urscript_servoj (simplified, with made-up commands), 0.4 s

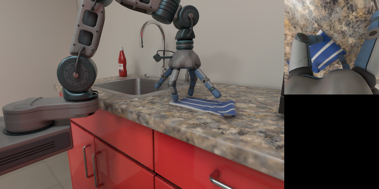R joints 33 -1 11 104 1 66 -36, 502 -282 938, -1 0 -100, 100 5 -1, 79, tips 0 -49 157, 124 0 138, 0 49 158, -124 0 138. Torso joints 524. Camera -50 -664 1096, 65 72 -23, 74 -68 -3
servoj([0.5705, -0.0102, 0.1884, 1.8134, 0.0123, 1.1460, -0.6208])
rq_move(130)
set_thumb([0.000, -0.049, 0.157])
set_index([0.124, 0.000, 0.138])
set_middle([0.000, 0.049, 0.158])
set_ring([-0.124, 0.000, 0.138])
set_torso([0.524])

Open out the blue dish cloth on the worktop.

servoj([0.5699, -0.0088, 0.2073, 1.8406, 0.0104, 1.0979, -0.6197])
